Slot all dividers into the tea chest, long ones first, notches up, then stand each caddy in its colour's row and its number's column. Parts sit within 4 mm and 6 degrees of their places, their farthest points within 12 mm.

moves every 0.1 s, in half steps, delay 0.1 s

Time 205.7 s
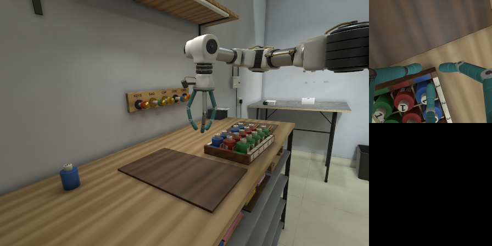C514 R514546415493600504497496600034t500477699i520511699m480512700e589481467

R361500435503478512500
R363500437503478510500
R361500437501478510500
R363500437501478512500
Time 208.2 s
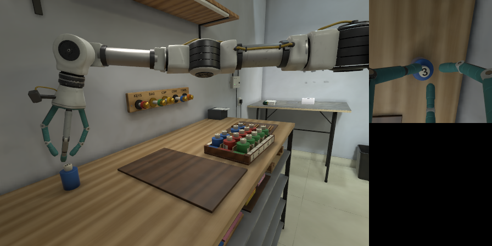C514 R411549371471596499451486586034t500477699i520511699m480512700e520484394

R510550501500500502500
R508534499
R506520498
hold
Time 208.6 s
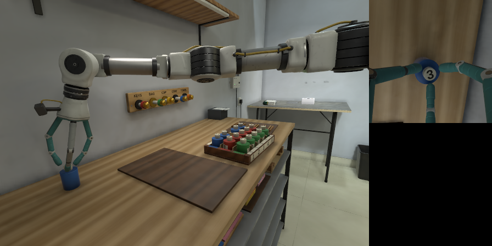C514 R412557371470595500451485586034t500477699i520511699m480512700e521488398

hold
R504502498
Rt500502500i498499500m501498500
Rt500505500i496498500m503497500
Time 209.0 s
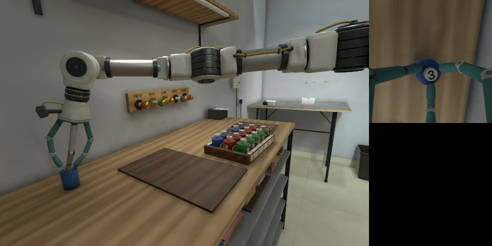C514 R413558371470595500451485586033t500477699i520511699m481512699e521489398

Rt500501500
Rt500499500i496498501m503497501
Ri496498500m502498501
Ri496497500m502498501
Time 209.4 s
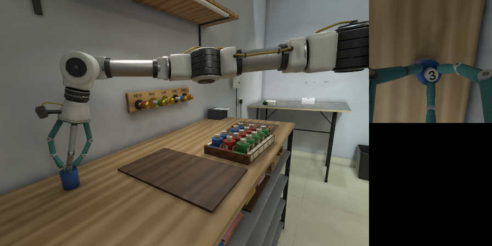C514 R412558371470595500451485586026t500478700i516509700m485509699e521489398

Ri500500499m503497501
Rt500501500i498499499m500499500
Rt500506498i491495497m506496498
Rt500512497i484491495m511492495
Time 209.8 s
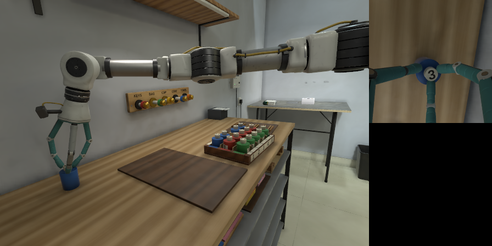C514 R412558371470595499451485586024t500477700i516509700m488508699e521489398

Rt500515496i481489493m516490494
Rm515490494
R504496500i483489493
hold
R504494500
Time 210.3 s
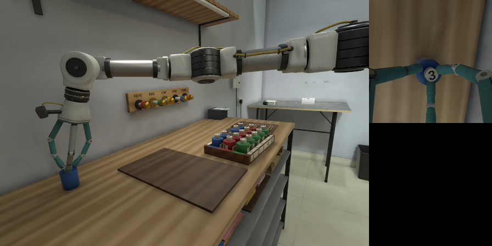C514 R413558371470595499451485586022t500478699i514508699m488508699e521489398

Rt500510497i488492495m509493496
R506492500
Ri488493496
R504490498m509496496
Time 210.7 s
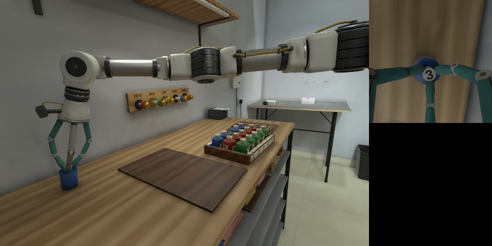C514 R412558371470595499451485586017t500481698i512506698m489506698e521489398

R504482498
R504470498
R506458498
R506450498
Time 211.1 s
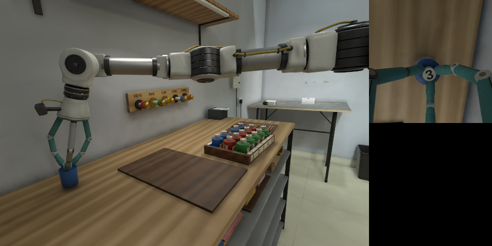C514 R412555371470595499451485586017t500482698i512506699m489506698e521488398

R506458498
Ri488494496m510495497
Rt500508498i487493495m512494496
Rt500510497i485492494m514493495
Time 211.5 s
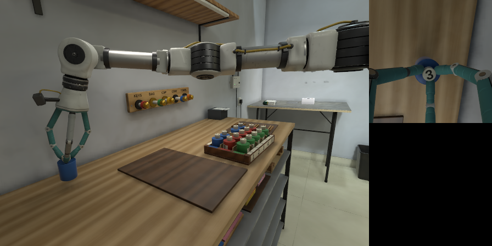C514 R413550371470595499451485586017t500482698i512507699m489506698e521485398

Ri484491494m515493495
hold
R506492498t500510497
R512476503m515493494
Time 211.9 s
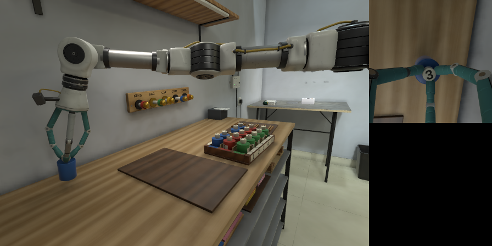C514 R413550371470595499451485586017t500482698i512506699m489506698e521485398

R525458510
R554446526
R587448545500504500500
R614460559500510500500
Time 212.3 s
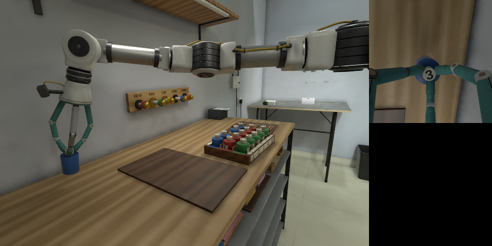C514 R417545373470595500451485586017t500482698i512506699m489506698e522484403

R629474566498516498500
R635484567498520496500
R635488567496524496500
R635490567496524496500
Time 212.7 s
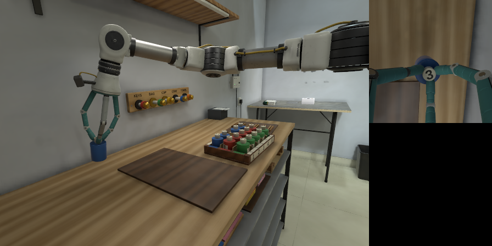C514 R435541384470595502458485590017t500482698i512506699m489506698e533484425

R637490569496526496500
R637488569496526496500
R635490569498526494500
R635490569498526494500
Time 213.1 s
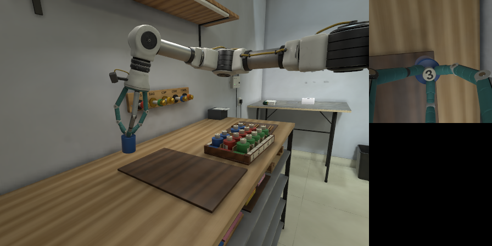C514 R456539395471596504471487595017t500482698i512506699m489506698e547484442

R633490567498524496500
R635488569496524496500e607494573
R635488569496524496500e609498567
R635488569496526496500e614502559
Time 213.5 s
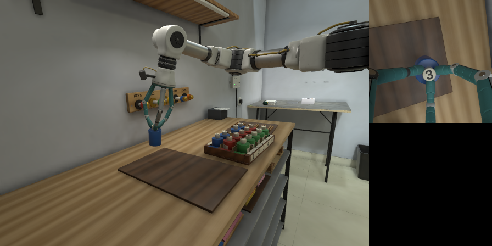C514 R477538406473596507483489598017t500482698i512506699m489506698e562483455

R633490567498526496500
R633490567498526496500t500508498i487493495m512495495
R633490567498524496500t500509497i485492494m514494494
R633490569498524496500t500510497i484491493m515493494e636502537
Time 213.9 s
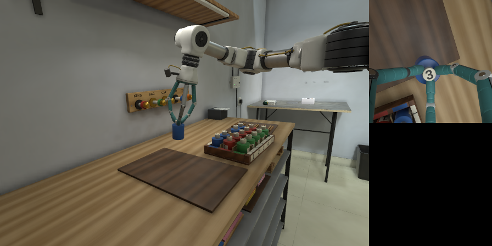C514 R497537417476597509497490599017t500482698i512506699m489506698e581483464

R633490569496524496500t500506499i489494496m510496497e640506529
R633490569496526496500e643510521
R633490569496526496500e644512511
R633490569498526496500m510496496e646514504
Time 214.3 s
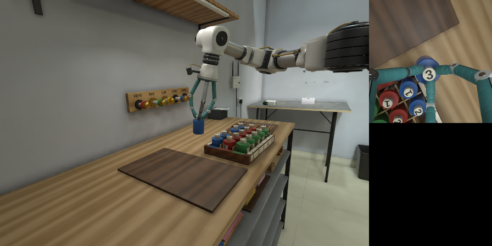C514 R518536428479597510510492599017t500481699i512506699m489507698e603483469

R633490569498524496500e649514494
R633490567498522496500e654518486
R627492564498518496500e648520478
R608498553
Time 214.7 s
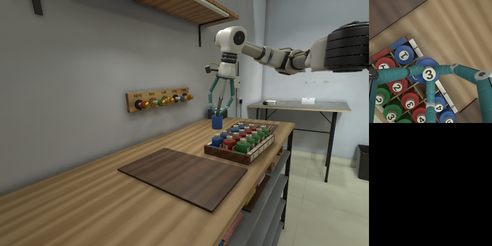C514 R538535439482598512523493597017t500481699i512506699m489506698e626485469

R583506541
R550506524
R525504512
hold
